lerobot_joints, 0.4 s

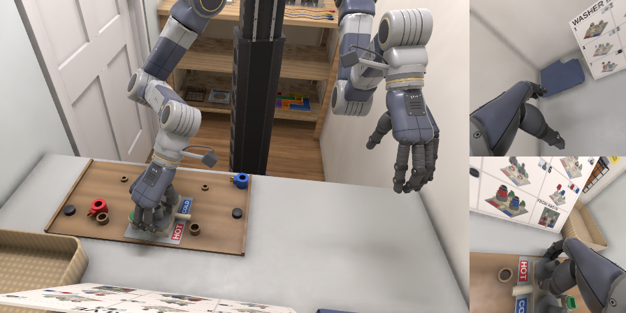R joints 69 36 -78 97 5 -84 60, 492 -357 52, 0 2 -100, 70 -71 -1, 39, tips 14 19 124, 24 73 125, 6 74 125, -10 42 56, -22 42 51. L joints -14 51 -2 89 -7 -103 11, 582 81 257, 1 -1 -100, -100 2 -2, 96, tips 15 12 123, 21 -106 124, 4 -106 125, -13 -107 122, -28 -104 102. Torso joints 603. Base. Camera 965 -286 657, -73 15 -67, 17 99 4
{"right_j1.pos": 69.0, "right_j2.pos": 36.4, "right_j3.pos": -78.2, "right_j4.pos": 97.4, "right_j5.pos": 5.4, "right_j6.pos": -83.8, "right_j7.pos": 59.7, "right_grip.pos": 41, "right_thumb_x.pos": 14.2, "right_thumb_y.pos": 19.4, "right_thumb_z.pos": 124.1, "right_index_x.pos": 23.6, "right_index_y.pos": 73.0, "right_index_z.pos": 125.4, "right_middle_x.pos": 5.8, "right_middle_y.pos": 73.6, "right_middle_z.pos": 125.2, "right_ring_x.pos": -9.6, "right_ring_y.pos": 42.1, "right_ring_z.pos": 56.0, "right_little_x.pos": -21.8, "right_little_y.pos": 41.6, "right_little_z.pos": 50.7, "left_j1.pos": -14.1, "left_j2.pos": 51.2, "left_j3.pos": -2.2, "left_j4.pos": 89.1, "left_j5.pos": -6.9, "left_j6.pos": -103.0, "left_j7.pos": 11.3, "left_grip.pos": 100, "left_thumb_x.pos": 15.0, "left_thumb_y.pos": 12.0, "left_thumb_z.pos": 123.1, "left_index_x.pos": 21.1, "left_index_y.pos": -105.7, "left_index_z.pos": 124.2, "left_middle_x.pos": 4.0, "left_middle_y.pos": -106.2, "left_middle_z.pos": 125.3, "left_ring_x.pos": -12.6, "left_ring_y.pos": -106.9, "left_ring_z.pos": 121.5, "left_little_x.pos": -28.2, "left_little_y.pos": -104.4, "left_little_z.pos": 102.2, "t1.pos": 602.6, "forward.pos": 0.0, "left.pos": 0.0, "turn_left.pos": 0.0}

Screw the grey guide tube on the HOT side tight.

{"right_j1.pos": 56.2, "right_j2.pos": 36.4, "right_j3.pos": -70.5, "right_j4.pos": 92.0, "right_j5.pos": -1.8, "right_j6.pos": -97.9, "right_j7.pos": 79.2, "right_grip.pos": 25, "right_thumb_x.pos": 15.8, "right_thumb_y.pos": 32.5, "right_thumb_z.pos": 121.7, "right_index_x.pos": 22.6, "right_index_y.pos": 65.8, "right_index_z.pos": 124.1, "right_middle_x.pos": 6.5, "right_middle_y.pos": 66.5, "right_middle_z.pos": 123.0, "right_ring_x.pos": -9.7, "right_ring_y.pos": 42.2, "right_ring_z.pos": 55.9, "right_little_x.pos": -21.5, "right_little_y.pos": 41.6, "right_little_z.pos": 50.6, "left_j1.pos": -14.2, "left_j2.pos": 51.1, "left_j3.pos": -2.2, "left_j4.pos": 89.3, "left_j5.pos": -6.9, "left_j6.pos": -103.1, "left_j7.pos": 11.3, "left_grip.pos": 100, "left_thumb_x.pos": 15.0, "left_thumb_y.pos": 12.0, "left_thumb_z.pos": 123.1, "left_index_x.pos": 21.1, "left_index_y.pos": -105.7, "left_index_z.pos": 124.2, "left_middle_x.pos": 4.0, "left_middle_y.pos": -106.2, "left_middle_z.pos": 125.3, "left_ring_x.pos": -12.6, "left_ring_y.pos": -106.9, "left_ring_z.pos": 121.5, "left_little_x.pos": -28.2, "left_little_y.pos": -104.4, "left_little_z.pos": 102.2, "t1.pos": 602.7, "forward.pos": -0.1, "left.pos": -0.1, "turn_left.pos": 0.0}
